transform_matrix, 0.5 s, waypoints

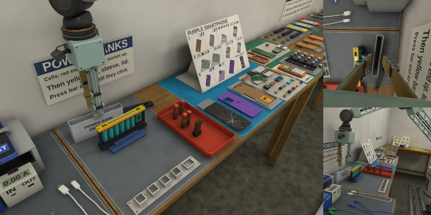R 854 507 118, -1 -1 -100, 99 -13 -1, 46. Camera 249 767 597, 58 -54 -61, -67 -74 3
matrix: 0.125 0.992 -0.012 0.854 0.992 -0.125 -0.007 0.507 -0.008 -0.011 -1.000 0.118; gripper: 0.046

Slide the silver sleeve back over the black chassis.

matrix: 0.125 0.992 -0.002 0.855 0.992 -0.125 0.004 0.506 0.004 -0.002 -1.000 0.079
